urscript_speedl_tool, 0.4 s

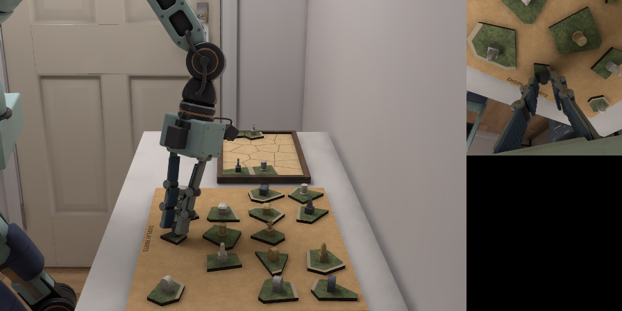R -99 505 1003, -19 95 -24, 78 0 -62, 24. Base. Camera 553, 0 36 93, 100 -1 0

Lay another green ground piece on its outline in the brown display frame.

speedl(in_tool([0.002, 0.001, 0.008, 0.00, 0.00, 0.00]), a=5)
rq_move(211)
set_base([0.000, 0.000, 0.000])
